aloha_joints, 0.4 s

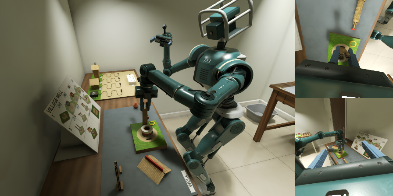R joints 47 33 13 129 -79 82 -11, 367 -161 1248, 38 92 -7, 91 -36 20, 110. L joints 86 46 -75 99 -96 100 -30, 491 217 975, 9 1 -100, -99 -14 -9, 25. Torso joints 354. Base. Camera 507 906 1409, -4 -88 -48, -100 6 -2
[1.496, 0.798, -1.302, 1.736, -1.669, 1.743, -0.517, 0.23, 0.822, 0.582, 0.219, 2.251, -1.387, 1.425, -0.184, 1.00, 0.354, 0.000, 0.000, 0.000]

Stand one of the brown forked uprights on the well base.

[1.477, 0.806, -1.313, 1.753, -1.695, 1.722, -0.511, 0.19, 0.822, 0.582, 0.218, 2.251, -1.387, 1.425, -0.184, 1.00, 0.354, 0.000, 0.000, 0.000]
